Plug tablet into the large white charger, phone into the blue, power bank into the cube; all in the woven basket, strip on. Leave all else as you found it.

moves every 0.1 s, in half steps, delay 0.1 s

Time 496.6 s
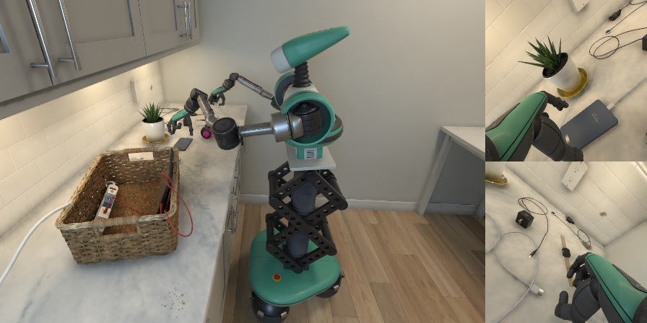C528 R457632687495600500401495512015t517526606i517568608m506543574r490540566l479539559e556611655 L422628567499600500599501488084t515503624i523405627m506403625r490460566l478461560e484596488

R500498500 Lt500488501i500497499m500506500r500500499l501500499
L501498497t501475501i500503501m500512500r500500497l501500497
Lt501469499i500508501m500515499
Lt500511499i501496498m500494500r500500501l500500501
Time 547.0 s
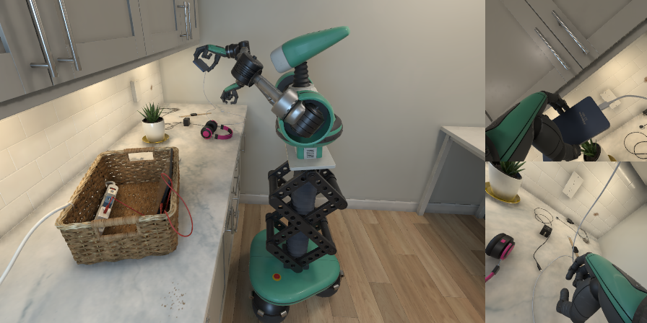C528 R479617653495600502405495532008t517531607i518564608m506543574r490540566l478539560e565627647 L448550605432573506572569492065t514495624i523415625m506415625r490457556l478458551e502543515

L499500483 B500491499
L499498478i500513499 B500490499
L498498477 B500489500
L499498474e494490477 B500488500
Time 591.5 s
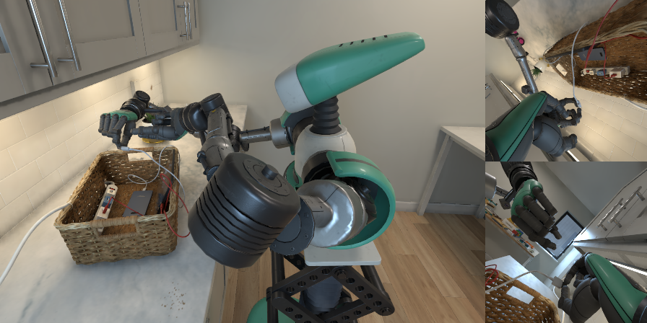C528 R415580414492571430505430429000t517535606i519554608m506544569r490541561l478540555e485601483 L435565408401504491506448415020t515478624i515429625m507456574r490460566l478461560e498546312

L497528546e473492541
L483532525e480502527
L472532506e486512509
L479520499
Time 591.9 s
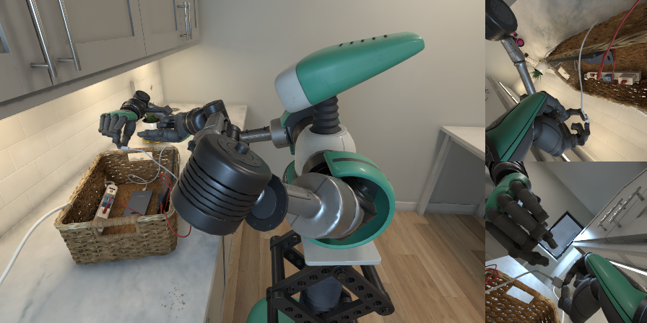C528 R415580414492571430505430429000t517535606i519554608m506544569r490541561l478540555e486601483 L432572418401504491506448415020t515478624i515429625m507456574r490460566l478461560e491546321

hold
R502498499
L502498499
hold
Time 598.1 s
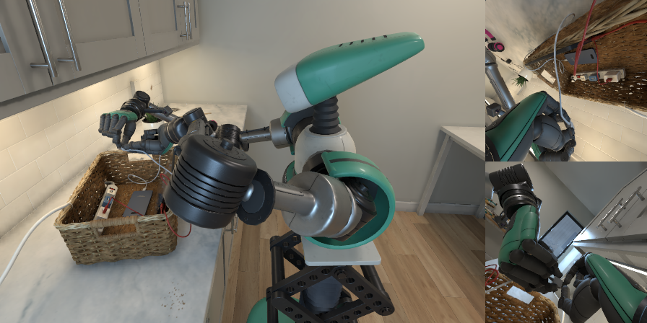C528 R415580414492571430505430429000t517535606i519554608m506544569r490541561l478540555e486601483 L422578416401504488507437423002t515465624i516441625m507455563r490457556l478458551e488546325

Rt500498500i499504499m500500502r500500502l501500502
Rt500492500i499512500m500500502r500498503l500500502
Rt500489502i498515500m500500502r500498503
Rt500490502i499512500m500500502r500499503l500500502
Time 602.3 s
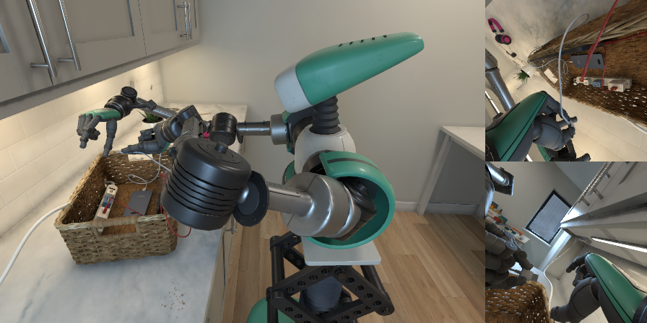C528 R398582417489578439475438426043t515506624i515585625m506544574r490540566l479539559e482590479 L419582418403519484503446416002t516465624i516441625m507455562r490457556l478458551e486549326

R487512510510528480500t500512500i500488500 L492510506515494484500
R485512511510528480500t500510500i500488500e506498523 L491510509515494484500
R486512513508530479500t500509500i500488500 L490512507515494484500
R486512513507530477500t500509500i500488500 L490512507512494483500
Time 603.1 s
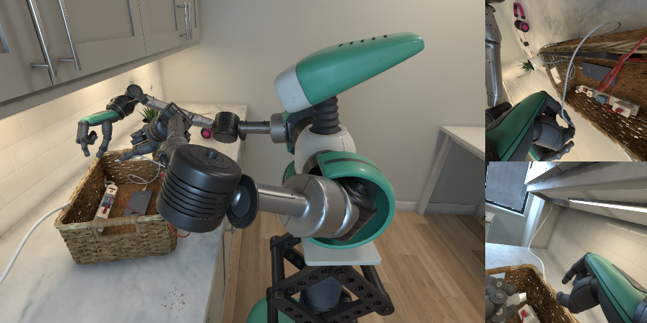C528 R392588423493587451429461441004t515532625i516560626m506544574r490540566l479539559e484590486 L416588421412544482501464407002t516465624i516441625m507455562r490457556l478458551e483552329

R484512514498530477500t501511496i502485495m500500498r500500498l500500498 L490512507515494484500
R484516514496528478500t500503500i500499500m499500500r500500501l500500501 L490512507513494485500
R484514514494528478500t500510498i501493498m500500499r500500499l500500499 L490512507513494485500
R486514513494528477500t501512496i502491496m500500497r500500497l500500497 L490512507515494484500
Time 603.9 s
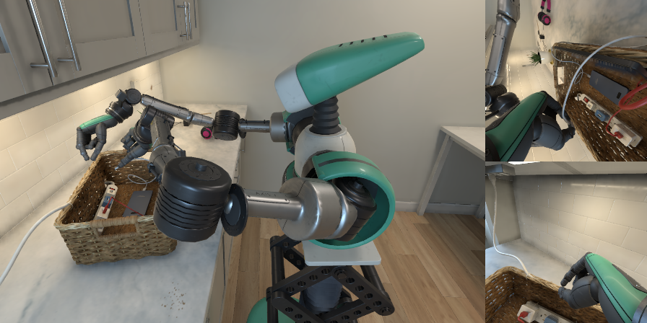C528 R386594429500584445404485478000t515538624i516556625m506544574r490540566l479539560e484588487 L412594423425565486503483402002t516465624i516441625m507455562r490457556l478458551e481557330

R485516516488530479500 L489510505513494485500
R487514515485530483500 L489512505515494484500
R487516515483528483500 L489512505515494484500
R485516516483528483500 L490512507515494484500
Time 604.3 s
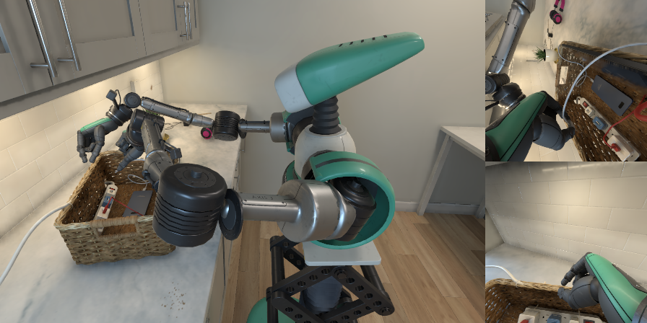C528 R383597431499578438400498500000t515537624i516556626m506544574r490540566l478539559e484589487 L410597425434575490506493400002t516465624i516441625m507455562r490457556l478458551e479561331

R486516517483528486500 L490512507515494484500
R488516517481530487500e508510516 L489512505513494485500
R490516516481530487500 L489512505513494485500
R490514516479528488500 L490512507516494486500
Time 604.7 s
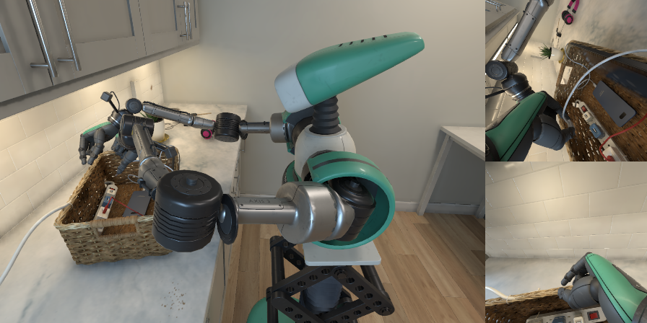C528 R379601435491568428403512523000t515537624i516556626m506544574r490540566l478539559e485591489 L407600426445583497511503401002t516465624i516441625m507455562r490457556l478458551e478565333

R489516514479528488500 L491514504515494484500
R487516515479528488500 L489512505515494484500
R487514515482528489500 L489512505515494484500
R489516514482528489500 L489512505513494485500
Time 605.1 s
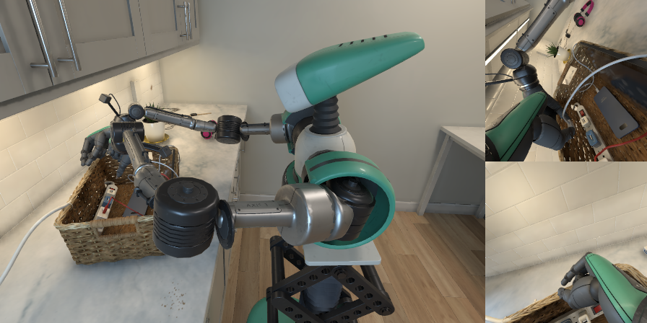C528 R376604438481558421411525539000t515537624i516556626m506544574r490540566l478539559e486595491 L405603428455589504516513402002t516465624i516441625m507455562r490457556l478458551e476569334

R493510508488518492500 Le499504503
L498502501504500498500
R501498502500502500500 L500500500502500499500
R502498499
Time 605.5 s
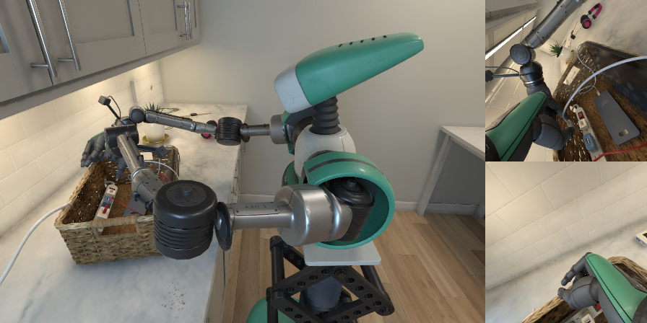C528 R375605439476554420416530545000t515537624i516556626m506544574r490540566l478539559e486596491 L405605428458590507518516403002t516465624i516441625m507455562r490457556l478458551e476570334

R502500499500500500500
hold
hold
L492510502495496489500
L483520501490490478500
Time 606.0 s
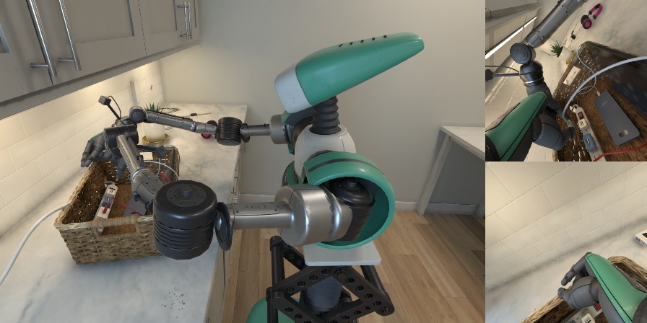C528 R375605439476554420416530545000t515537624i516556626m506544574r490540566l478539559e486596491 L405604428458591507518516403002t516465624i516441625m507455562r490457556l478458551e476570334

L478526504488488470500
L478528504489490472500
L479530503492492477500
L478530499493494485500
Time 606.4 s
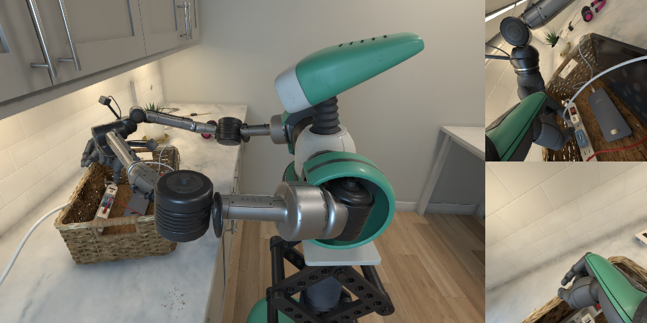C528 R375605439476554420416530545000t515537624i516556626m506544574r490540566l478539559e486596491 L400611429478598497528503404002t516465624i516441625m507455562r490457556l478458551e473572348

L479532497497496493500
L481532498
L488518499500500500500
hold
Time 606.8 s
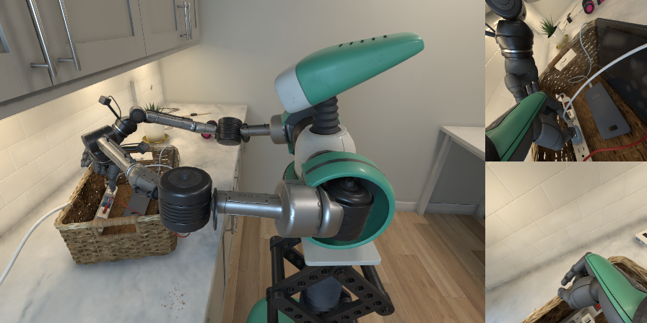C528 R375605439476554420416530545000t515537624i516556626m506544574r490540566l478539559e486596491 L397617428484599494530499405002t516465624i516441625m507455562r490457556l478458551e472575353

hold
L502498499
L502500499501502502500
L503500497504506505500
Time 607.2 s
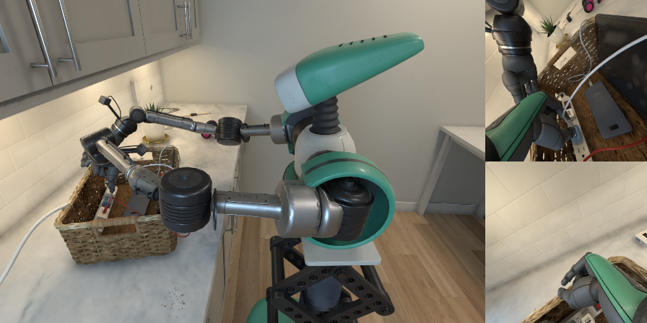C528 R375605439476554420416530545000t515537624i516556626m506544574r490540566l478539559e486596491 L396618428483598494530499404002t516465624i516441625m507455562r490457556l478458551e472575353

L506502495510512508500
L507504492514514511500e505512454
L507504492515514513500
L507504492514514511500
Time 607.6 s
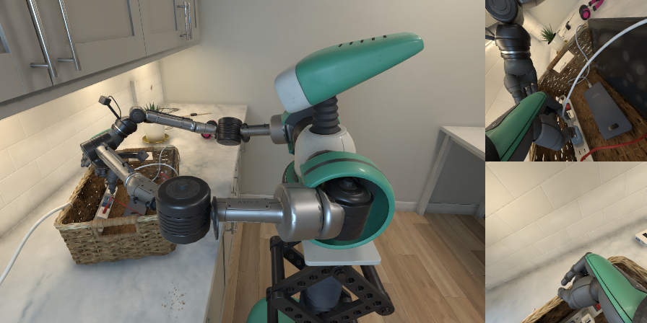C528 R375605439476554420416530545000t515537624i516556626m506544574r490540566l478539559e486596491 L397618427478597502523507403002t516465624i516441625m507455562r490457556l478458551e473577348

L508504494514516511500
L506504495514516511500
L506504493514514511500
L505502496510508507500
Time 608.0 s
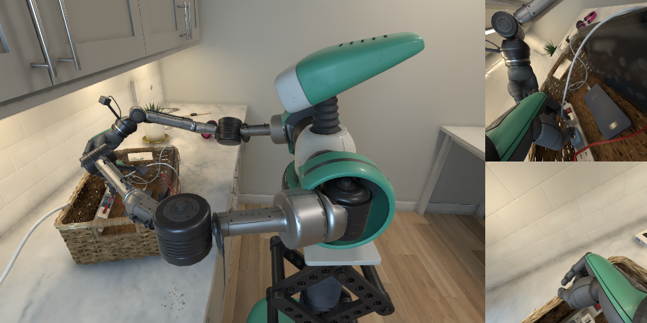C528 R375605439476554420416530545000t515537624i516556626m506544574r490540566l478539559e487596491 L398619427470594514511518402002t516465624i516441625m507455562r490457556l478458551e474582340

hold
hold
hold
hold
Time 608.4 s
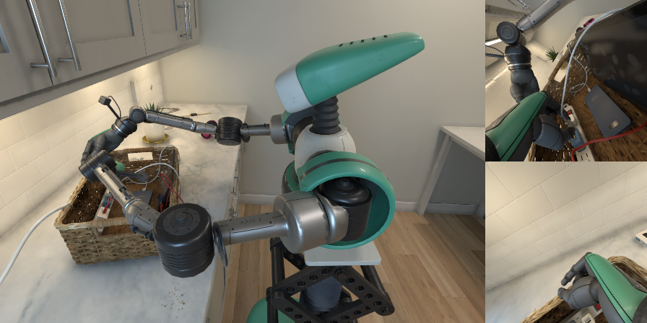C528 R375605439476554420416530545000t515537624i516556626m506544574r490540566l478539559e487596491 L398619426468593519507523403002t516465624i516441625m507455562r490457556l478458551e474584338

L501500497498498505500
L502500499496496511500
L502500499495494513500
L502498499495494513500
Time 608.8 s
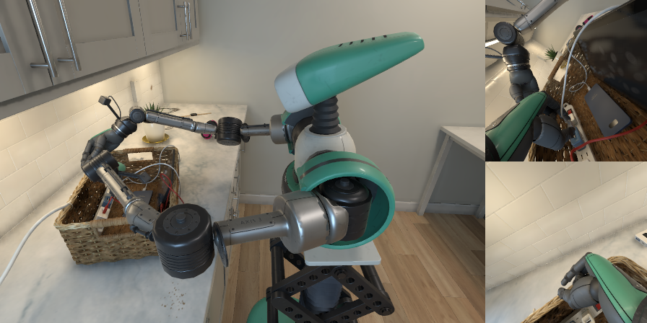C528 R375605439476554420416530545000t515537624i516556626m506544574r490540566l478539559e487596491 L398620426464592517507521403002t516465624i516441625m507455562r490457556l478458551e475584336

L503500501495494513500
L503500501497494512500
L502500499497494512500
L502500499497496512500
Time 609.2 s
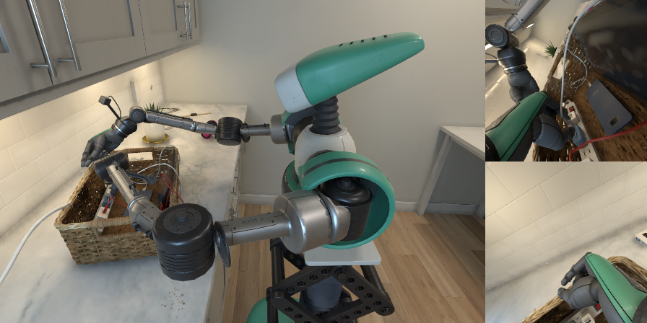C528 R375605439476554420416530545000t515537624i516556626m506544574r490540566l478539559e487596491 L398620426455588513510519402002t516465624i516441625m507455562r490457556l478458551e475581334

L502500499497498508500t501472488i505529485
Le500488500
L500498500
hold
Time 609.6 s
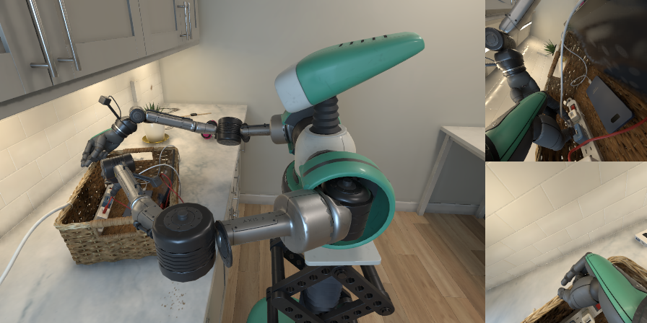C528 R375605439476554420416530545000t515537624i516556626m506544574r490540566l478539559e487596491 L398619426449586510511518402002t514465624i517441625m507455562r490457556l478458551e476579333

hold
Lt506472488
L500500500500498500500
L500500500502492499500
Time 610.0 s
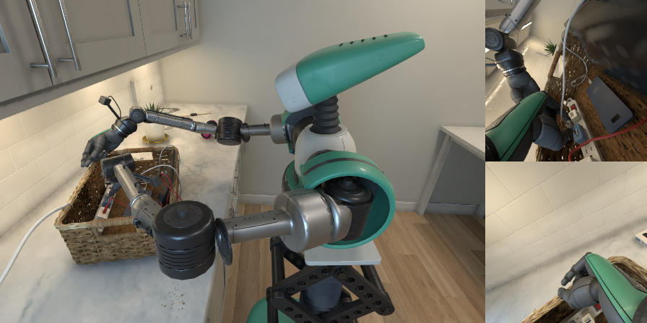C528 R375605439476554420416530545000t515537624i516556626m506544574r490540566l478539559e487596491 L398619426449586510511518402002t512465624i517441625m507455562r490457556l478458551e476579333

L500500500506488499500
L502498499506486499500
L502498499505484497500t507472488i505528486
L500498500507484497500
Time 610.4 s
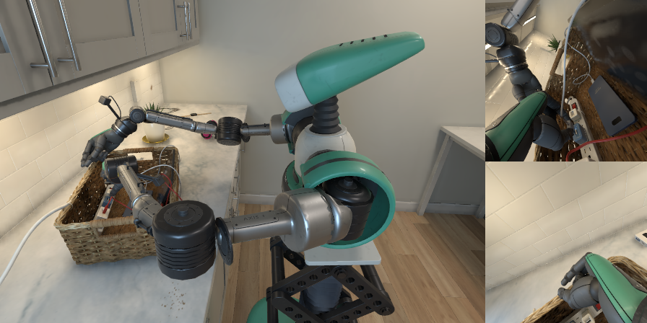C528 R375605439476554420416530545000t515537624i516556626m506544574r490540566l478539559e487596491 L398620426449586509518521404002t513465624i517441625m507455562r490457556l478458551e476578332

L500502500507486497500
L500502500504492500500
hold
hold
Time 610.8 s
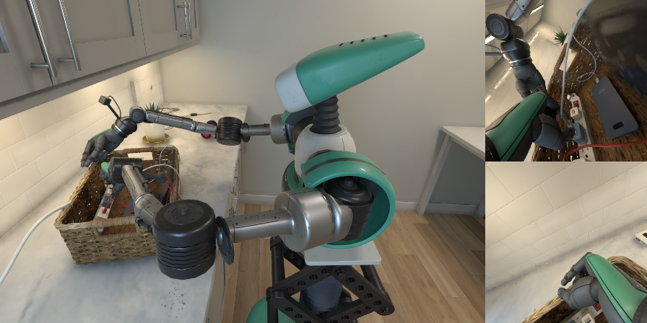C528 R375605439476554420416530545000t515537624i516556626m506544574r490540566l478539559e487596491 L398620426450586508528524407002t516466624i516441625m507455562r490457556l478458551e476577331

L500498500496504500500
L498498501491510500500
L496498502490514498500
L496500502490514498500
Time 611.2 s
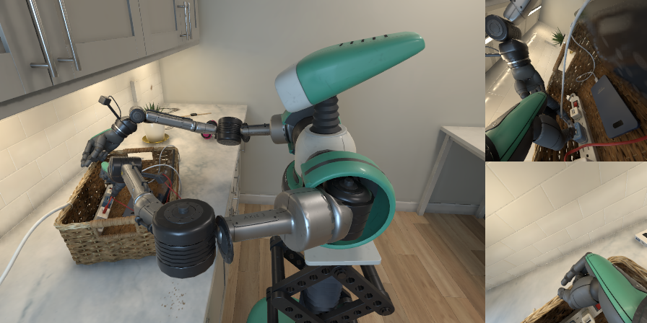C528 R375605439476554420416530545000t515537624i516556626m506544574r490540566l478539559e487596491 L398620426450586507523521405002t517466624i516442625m507455562r490457556l478458551e476577333

L498500501
L500498500498504501500
hold
hold
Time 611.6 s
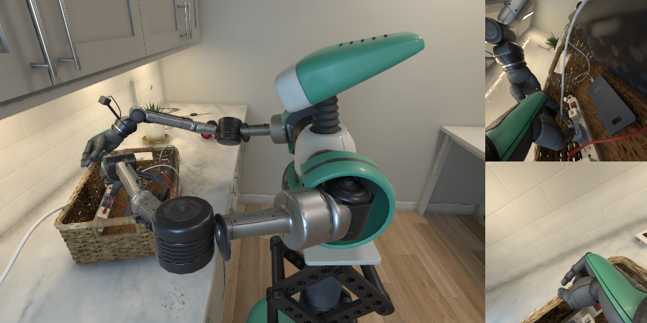C528 R375605439476554420416530545000t515537624i516556626m506544574r490540566l478539559e487596491 L397620426451587506518517403002t517466624i516442625m507455562r490457556l478458551e476578334

L499502498496506500500
L496504495493512499500
L495504498493510499500t502471487
L495502498
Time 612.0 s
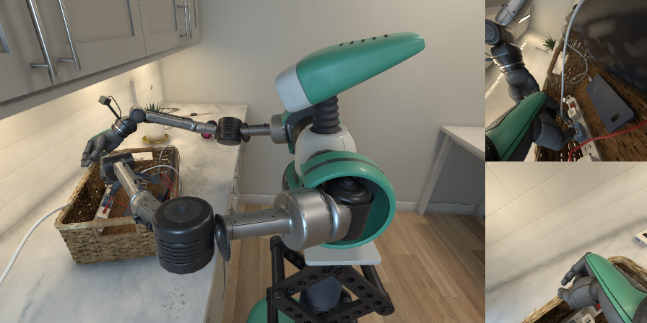C528 R375605439476554420416530545000t515537624i516556626m506544574r490540566l478539559e487596491 L397620425452587506513514402002t517466624i516442625m507455562r490457556l478458551e475579335

L497502499
L499502498e500494500
L500502500
hold
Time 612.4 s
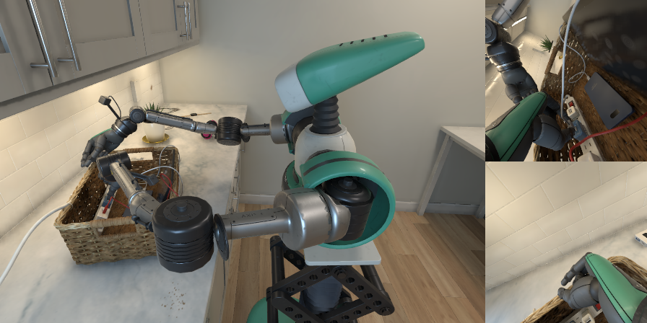C528 R375605439476554420416530545000t515537624i516556626m506544574r490540566l478539559e487596491 L396621425452587506512513402002t516465624i516441625m507455562r490457556l478458551e475578336

L503502501
hold
hold
L502500499
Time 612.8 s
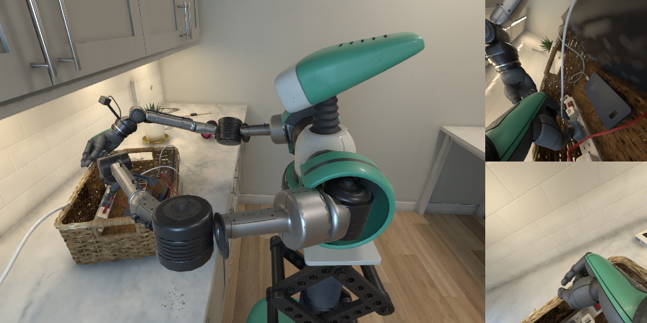C528 R375605439476554420416530545000t515537624i516556626m506544574r490540566l478539559e487596491 L396621425452587506512513402002t516465624i516441625m507455562r490457556l478458551e475578336

L501500497
L500500496
L498500496498498496500
L496500500496494491500
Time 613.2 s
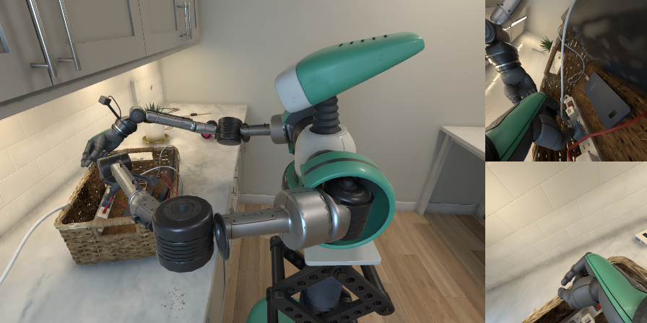C528 R375605439476554420416530545000t515537624i516556626m506544574r490540566l478539559e487596491 L397622425452587506512513402002t516465624i516441625m507455562r490457556l478458551e475578335

L492498502492494488500
L491498504491494486500
L491500504491494486500
L491502504491494486500
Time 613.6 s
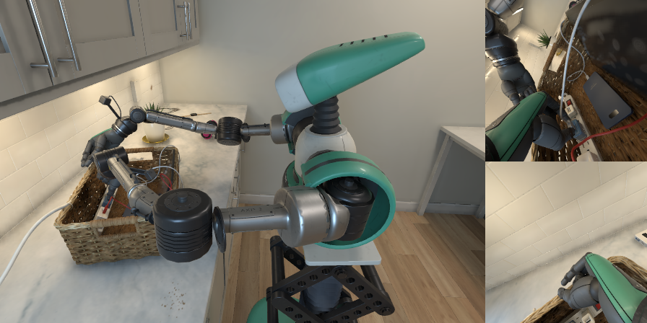C528 R375605439476554420416530545000t515537624i516556626m506544574r490540566l478539559e487596491 L396621425460592499518507402002t516465624i516441625m507455562r490457556l478458551e474576342

L492504502495496489500
L492506502497496495500
L494508501
L493510499
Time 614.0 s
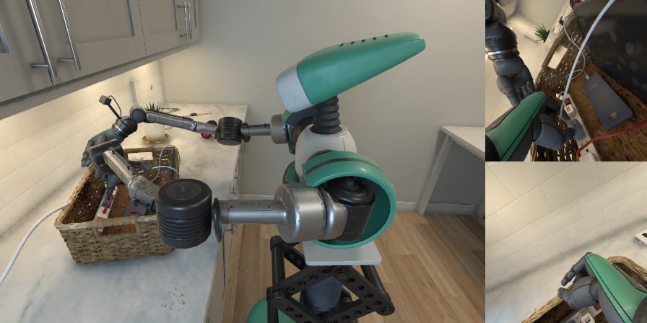C528 R376605439476554420416530545000t515537624i516556626m506544574r490540566l478539559e487596491 L395621426466594495521503402002t516465624i516441625m507455562r490457556l478458551e473576346

hold
hold
hold
L499508498499500503500
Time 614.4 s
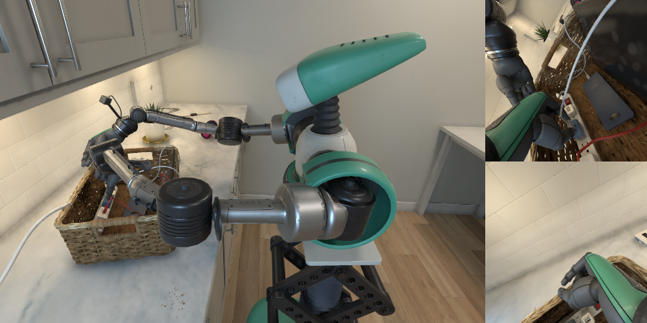C528 R376605439476554420416530545000t515537624i516556626m506544574r490540566l478539559e487596491 L395621426466594495521503402002t516465624i516441625m507455562r490457556l478458551e473576346

L502504499498500505500
L504504498497500508500
L504502500498500510500
hold
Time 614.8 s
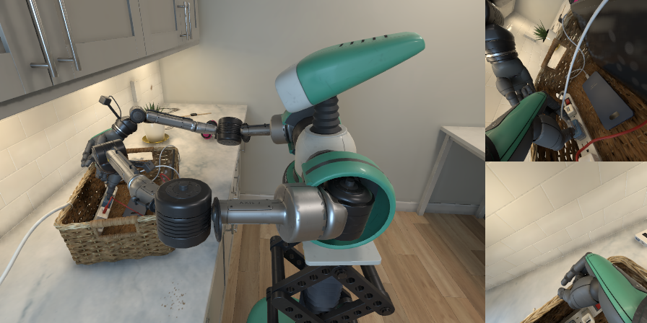C528 R375605439476554420416530545000t515537624i516556626m506544574r490540566l478539559e487596491 L395621426463593494521502402002t516465624i516441625m507455562r490457556l478458551e473575344

L502502499
hold
hold
L497502499501500497500
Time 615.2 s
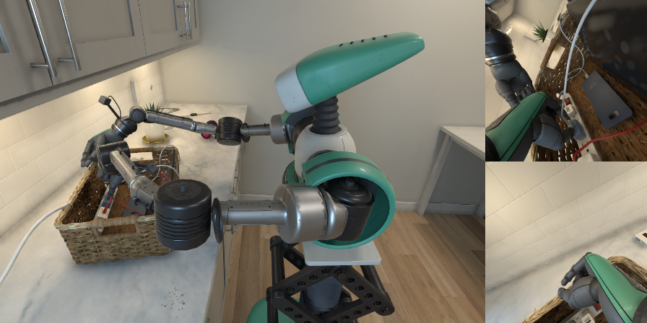C528 R375605439476554420416530545000t515537624i516556626m506544574r490540566l478539559e487596491 L396621426460591494521502402002t516465624i516441625m507455562r490457556l478458551e473575343

L497502499501500493500
L495502498502500490500
L493504499502500490500
L493506499
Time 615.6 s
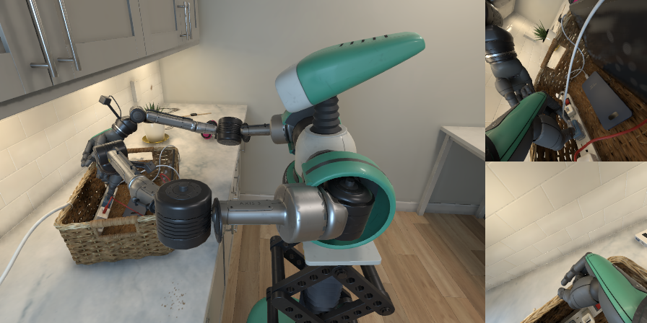C528 R375605439476554420416530545000t515537624i516556626m506544574r490540566l478539559e487596491 L395621426464593495521502402002t516465624i516441625m507455562r490457556l478458551e473576345

hold
L492510497
hold
hold
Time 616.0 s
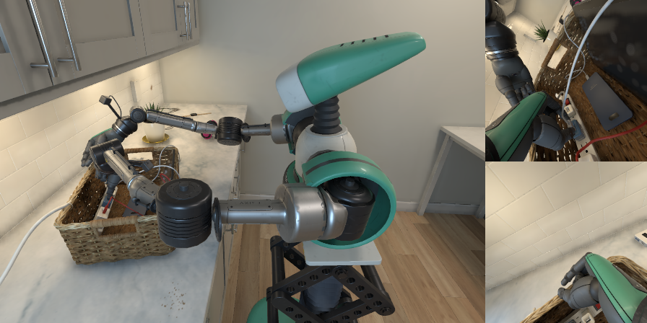C528 R376605439476554420416530545000t515537624i516556626m506544574r490540566l478539559e487596491 L395621426466594495521503402002t516465624i516441625m507455562r490457556l478458551e473576346

hold
L497506497
L499502498
L502498499
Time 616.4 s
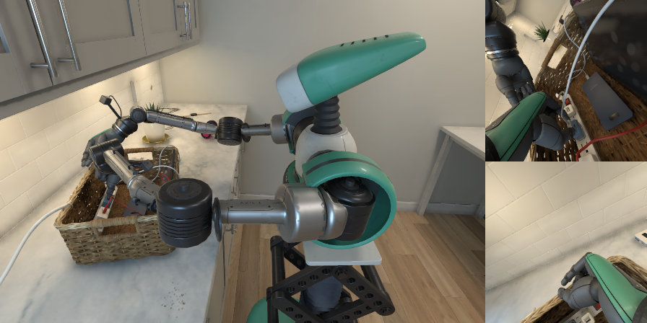C528 R376605439476554420416530545000t515537624i516556626m506544574r490540566l478539559e487596491 L395621426466594495521502402002t516465624i516441625m507455562r490457556l478458551e473576346

L502496499
L503496501
hold
L503498501
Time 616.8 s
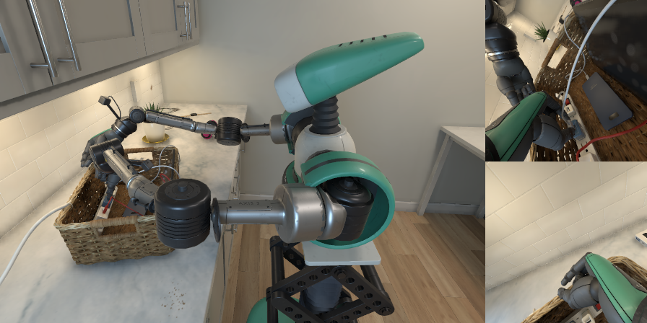C528 R375605439476554420416530545000t515537624i516556626m506544574r490540566l478539559e486596491 L395621426466594495521502402002t516465624i516441625m507455562r490457556l478458551e473576345

L502500499
L500502500
L498504501
L498502501
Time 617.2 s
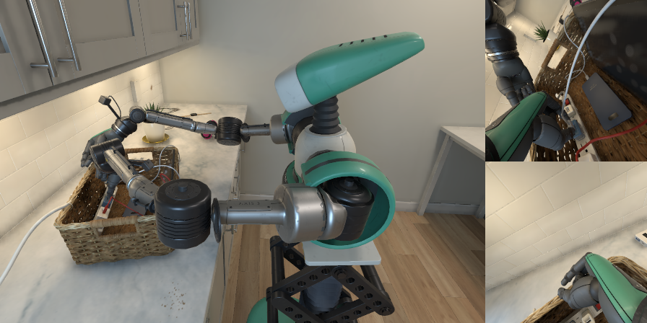C528 R375605439476554420416530545000t515537624i516556626m506544574r490540566l478539559e487596491 L396621426466594495521502402002t516465624i516441625m507455562r490457556l478458551e473576345

L499504498
hold
hold
L496504500497500497500
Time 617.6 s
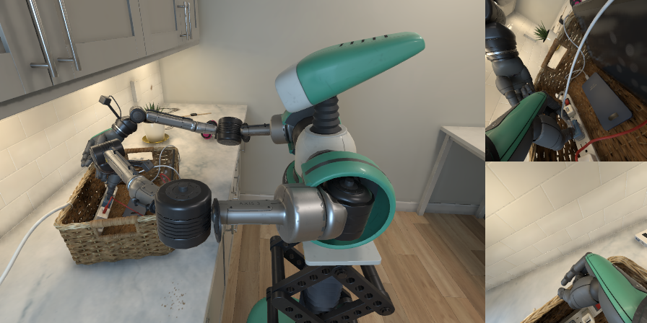C528 R375605439476554420416530545000t515537624i516556626m506544574r490540566l478539559e487596491 L395621426466594495521502402002t516465624i516441625m507455562r490457556l478458551e473576345

L496504500496498495500
L496504500500498496500
L495506498505502496500
L494508496505504497500
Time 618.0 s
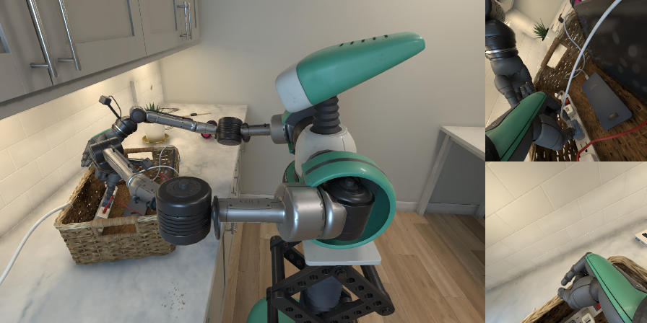C528 R375605439476554420416530545000t515537624i516556626m506544574r490540566l478539559e487596491 L395621426468595494521501402002t516465624i516441625m507455562r490457556l478458551e473577347

L494510496504502498500
L495510498501500497500
L495512498497498497500
hold
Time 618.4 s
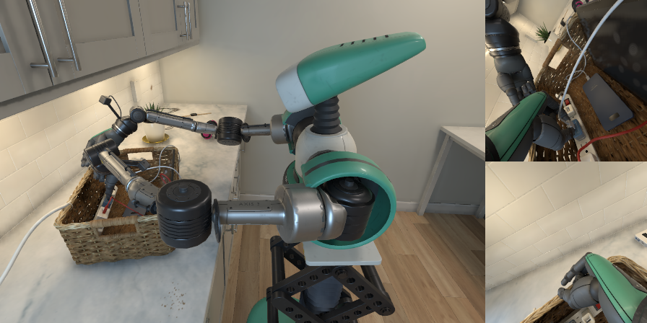C528 R376605439476554420416530545000t515537624i516556626m506544574r490540566l478539559e487596491 L395621426470595497520503402002t516465624i516441625m507455562r490457556l478458551e473577348

hold
L497510499500500500500
hold
L497508499
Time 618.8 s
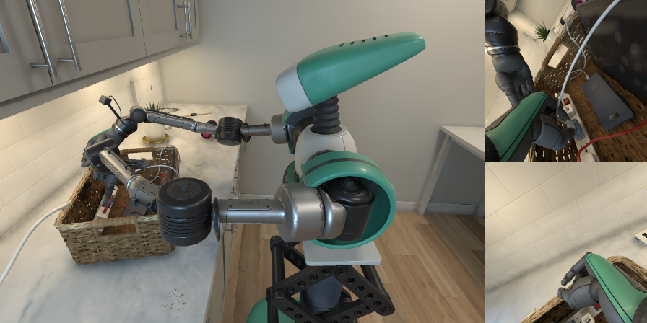C528 R376605439476554420416530545000t515537624i516556626m506544574r490540566l478539559e487596491 L394622426470595496521502402002t515465624i516441625m507455562r490457556l478458551e473577348

L499504498e501492497
L504498498
L504494500
L506490499
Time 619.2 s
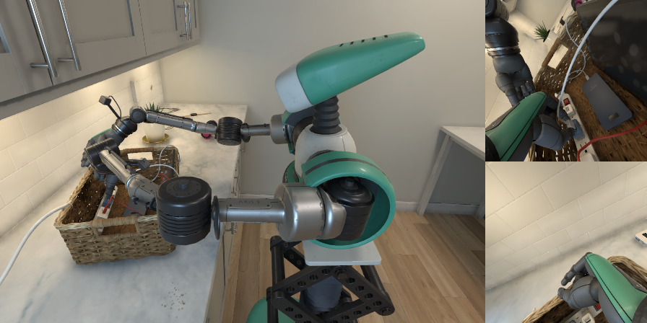C528 R375605439476554420416530545000t515537624i516556626m506544574r490540566l478539559e487596491 L395621426470595496521502402002t515465624i516441625m507455562r490457556l478458551e473576347

L508490498503502507500
L507492497509506514500
L506496495509506515500
L505498496509506515500
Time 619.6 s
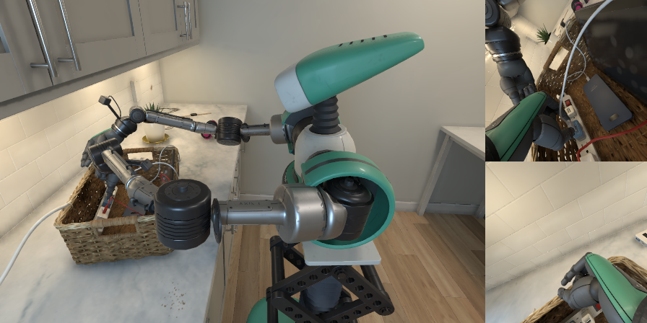C528 R375605439476554420416530545000t515537624i516556626m506544574r490540566l478539559e486596491 L396620426465594499519506402002t515465624i516441625m507455562r490457556l478458551e473576343

L505500496510506517500
L505500496509506515500
L503500497506504508500
L502498499502502504500
